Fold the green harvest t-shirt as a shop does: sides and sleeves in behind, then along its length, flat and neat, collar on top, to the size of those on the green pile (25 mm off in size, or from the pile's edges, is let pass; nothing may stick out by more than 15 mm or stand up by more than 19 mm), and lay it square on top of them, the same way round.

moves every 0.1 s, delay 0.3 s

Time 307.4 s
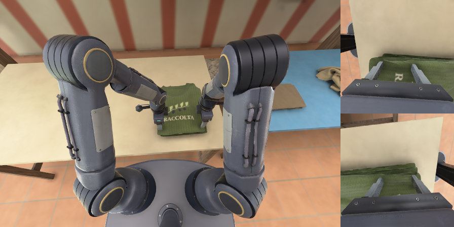C559 R546668341500600500506500400080e539542300 L489668338500600500494500600079e460544305

hold
R499500499
L500501499
R500501499
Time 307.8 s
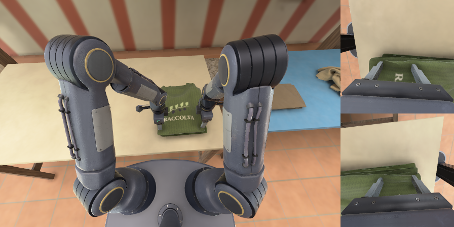C559 R546668341500600500506500400080e539543301 L489668338500600500494500600079e461544305

hold
R500501499 L500501499
hold
hold
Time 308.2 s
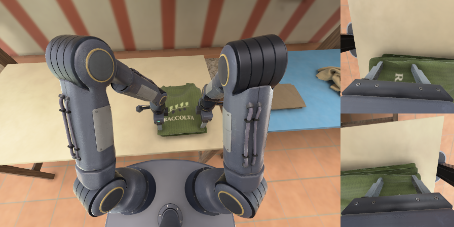C559 R546669341500600500506500400080e539543301 L489669338500600500494500600079e461544305

R500501499 L500501499
hold
hold
R500501499 L499501499
hold
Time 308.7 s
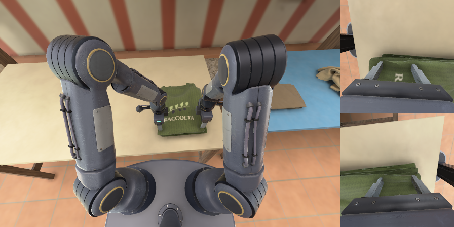C559 R546669341500600500506500400080e539543302 L489669338500600500494500600079e461544305

hold
R500500499 L500501499
R500501499
hold
R500501499 L500501500
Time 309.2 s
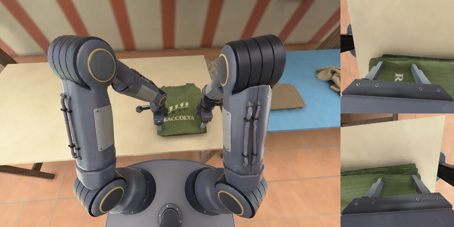C559 R546670341500600500506500400080e539543302 L488669338500600500494500600079e461545306

hold
hold
hold
hold
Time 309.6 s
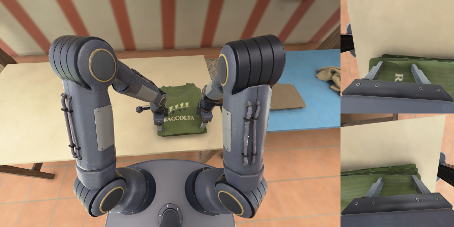C559 R546670341500600500506500400080e539544302 L488670338500600500494500600079e461545306

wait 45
R500501499 L500501499
R500503499 L500502499
R500504500 L500504499
R500504500 L500504499
R500505499 L500504498
R500505499500500499500 L500505498
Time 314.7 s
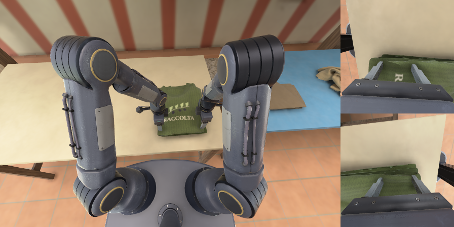C559 R546671341500600500506500400080e539544303 L489671338500600500494500600079e462545307

R500505499 L500505499
R500504499 L499504499
hold
hold
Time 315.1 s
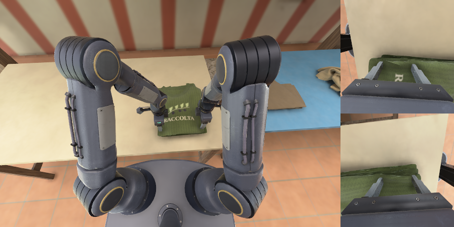C559 R546673342500600500506500400080e538545304 L489673338500600501494499600079e463546308

hold
hold
hold
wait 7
R500495499 L500495499
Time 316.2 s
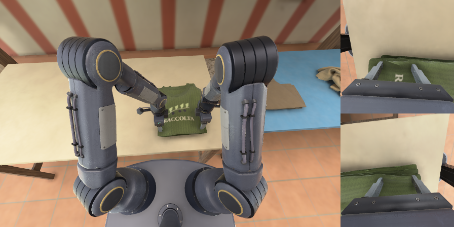C559 R546673341500600500506500400080e538546305 L489673338500600501494499600079e463546308

R500489499 L500489499499499500500
R500484499 L500485498
R500481499 L499481499
R500479499 L499479499
R500477500 L499477500
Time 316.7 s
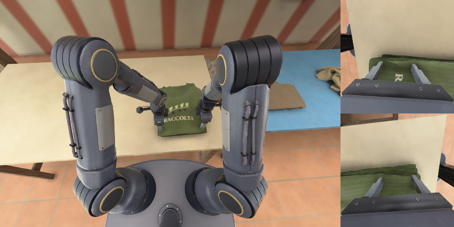C559 R546670341500600500506500400080e539544303 L489670338500600500493500600079e462545306

R502476501 L498476501
R503475503e503491485 L497475502
R503476504e502493488 L496476503
R503479505e503495491 L495479505
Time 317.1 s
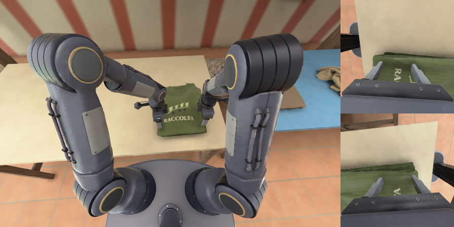C559 R546659342500600500506500400080e540538294 L488659338500600500493500600080e456540300

R504481508e503497495 L494481508
R503484510e502499498 L494485509
R503487510e502500501 L495488510
R503490509e501501503 L496490509
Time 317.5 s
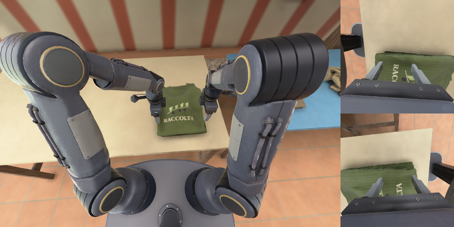C559 R548651344500600500506500400080e541536290 L486651340500600500493500600080e452538296

R502495506e500502503 L497494505
Re500502502
R500499499
R500499499500500501500
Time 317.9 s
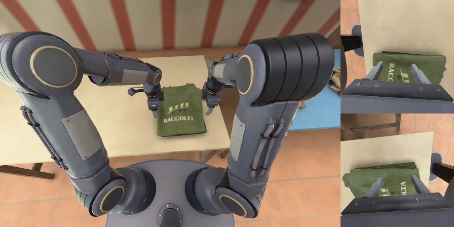C559 R549646349500600500506500400080e542536290 L484646345500600500493500600080e450537295

hold
hold
R499499504 L500499504
R499499509 L500499510
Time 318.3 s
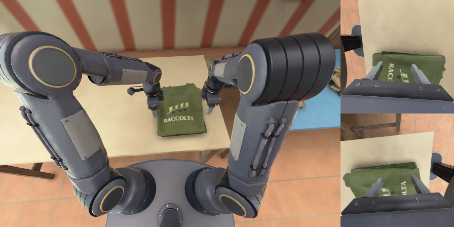C559 R549646349500600500506500400080e543536290 L484646345500600500493500600080e450537295

R498500514 L500500515
R497499517 L500500518
R497499519 L500499520500500501500
R497499520e492509514 L500499520
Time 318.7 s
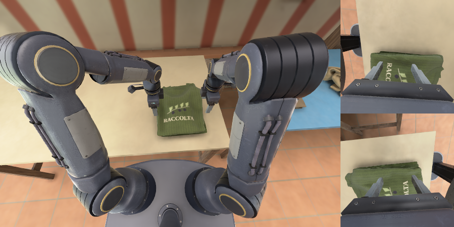C559 R549646352500600500506500400080e542537291 L484646348500600500493500600080e450538296

R498499520 L500499520
R497499518501500499500 L500499518
R498499515 L500499515
R498499511 L500499511
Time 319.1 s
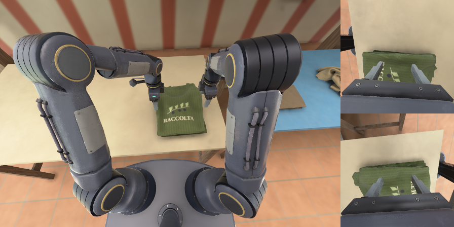C559 R547646362500600500506500400080e540541298 L484646358499600499493501600080e452542303

R499499506 L500499506
hold
hold
hold
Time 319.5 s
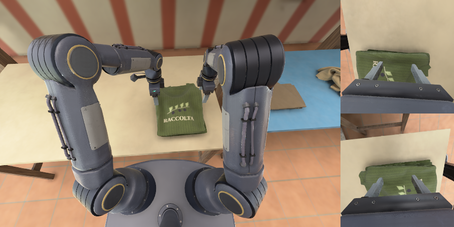C559 R547646367501600500506500400080e538543301 L484646363499600499493501600080e453544305

hold
R501500505 L499501505
R502501511 L498502511
R503503516 L497503516500501500500
R503503519 L496503519
